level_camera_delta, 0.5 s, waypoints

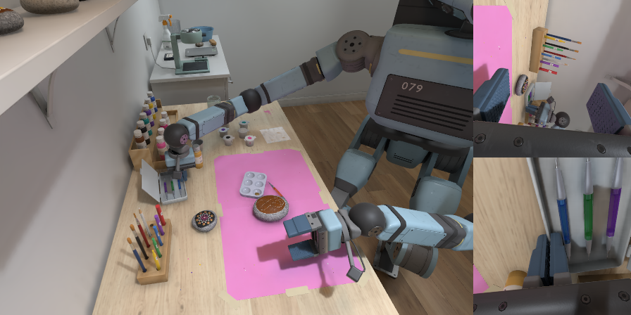R -209 620 669, -3 100 -1, -96 -3 -29, 2. L 116 517 332, -96 21 -17, -21 -98 -4, 94. Camera 1397, -2 63 78, 100 3 0

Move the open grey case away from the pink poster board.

R500504500501502500511 L500500500500501500500
